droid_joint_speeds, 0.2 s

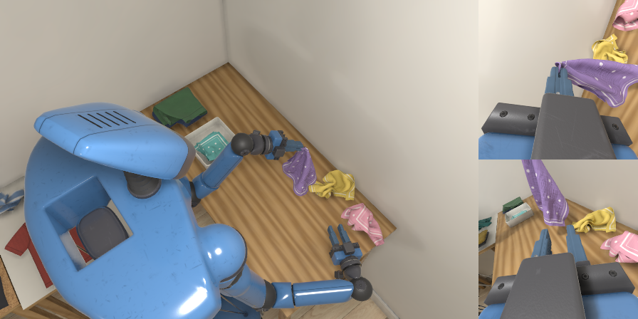R joints 34 10 88 84 -101 -75, 518 -249 1006, 40 90 -14, 90 -42 -14, 28. L joints -19 11 133 3 -78 -77, 570 30 1168, 84 -35 -42, -47 -9 -88, 2. Torso joints 713. Base. Camera -26 -515 2378, 28 44 -85, 80 -60 -5

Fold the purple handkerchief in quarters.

[-0.16, 0.17, -0.43, 0.34, -0.13, -0.43, 0.70, -0.13, 0.13, 0.13, 0.18, -0.08, -0.56, 1.00, 0.000, 0.000, 0.000, 0.00]
